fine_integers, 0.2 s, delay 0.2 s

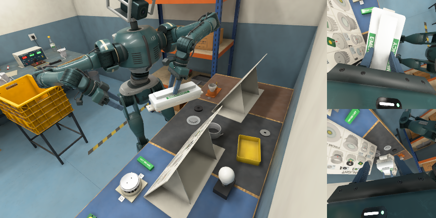R 405 -300 316, 11 63 -77, -99 17 0, 70. L 451 -42 300, -6 -35 -94, -99 16 0, 43. Base. Camera 1079 -443 754, -70 38 -61, 54 84 -10
40526,-30038,31570,-16421,19407,5948,7000,45090,-4243,29974,18413,-21733,3320,4335,0,0,0

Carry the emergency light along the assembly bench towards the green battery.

40477,-30043,31592,-16413,19400,5944,7000,45066,-4251,30162,18418,-21743,3312,3339,693,-6791,1186
